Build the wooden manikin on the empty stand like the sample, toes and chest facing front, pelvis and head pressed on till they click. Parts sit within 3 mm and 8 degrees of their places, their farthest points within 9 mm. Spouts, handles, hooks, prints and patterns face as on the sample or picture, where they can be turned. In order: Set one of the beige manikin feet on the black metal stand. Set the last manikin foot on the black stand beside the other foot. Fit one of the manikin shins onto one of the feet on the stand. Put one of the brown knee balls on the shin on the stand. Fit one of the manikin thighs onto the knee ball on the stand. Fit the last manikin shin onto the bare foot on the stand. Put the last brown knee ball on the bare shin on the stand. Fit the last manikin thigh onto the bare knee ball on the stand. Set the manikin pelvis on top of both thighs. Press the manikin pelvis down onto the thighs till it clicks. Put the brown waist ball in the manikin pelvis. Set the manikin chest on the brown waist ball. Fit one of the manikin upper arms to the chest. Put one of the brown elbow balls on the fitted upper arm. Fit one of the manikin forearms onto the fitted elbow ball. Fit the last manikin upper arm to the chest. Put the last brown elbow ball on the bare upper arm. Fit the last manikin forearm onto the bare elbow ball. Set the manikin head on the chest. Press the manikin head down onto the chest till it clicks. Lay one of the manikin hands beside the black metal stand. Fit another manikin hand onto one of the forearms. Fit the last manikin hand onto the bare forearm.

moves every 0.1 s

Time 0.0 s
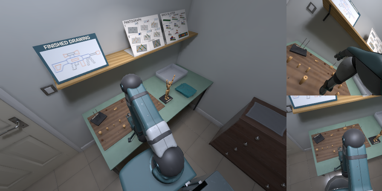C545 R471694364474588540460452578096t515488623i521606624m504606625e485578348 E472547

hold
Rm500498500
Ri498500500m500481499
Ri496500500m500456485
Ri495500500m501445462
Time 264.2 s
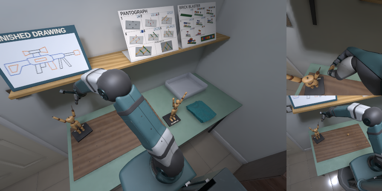C545 R382641375456586475476515596002t515534624i516558626m507545562e478550315 E472547

R481486501499500501500
R492493500
R498498499500500501500
hold
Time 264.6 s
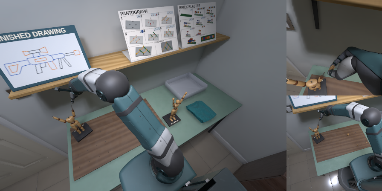C545 R377637375455585474475516596002t515534624i516558626m507545562e476552315 E472547

hold
R495502497500499500500
R491503494501497500500
R491505494501497499500
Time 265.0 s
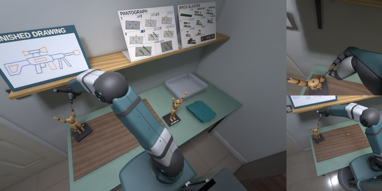C545 R375638373456586474473515595002t515534624i516558626m507545562e475552315 E472547

R493505495
R496504497500499500500
R499503499
R500503499
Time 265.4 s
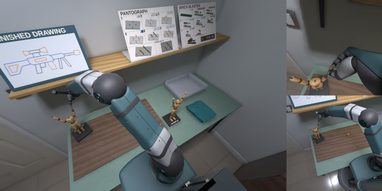C545 R374640372456586473472515595002t515534624i516558626m507545562e473554315 E472547

R500503499
R500503500
R500503500t503510497
R499503499
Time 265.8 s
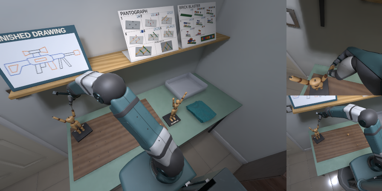C545 R373642372456586473472515595002t516534624i516558626m507545562e473554315 E472547

R499503499
hold
R500501500
hold
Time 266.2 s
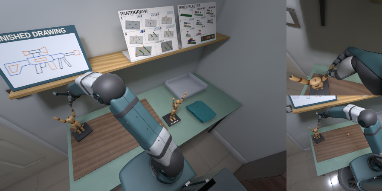C545 R373642372456586473472515595002t517535624i516558626m507545562e472555315 E472547

hold
R500504498500500501500
R499510497501500502500
R498516497501500502500
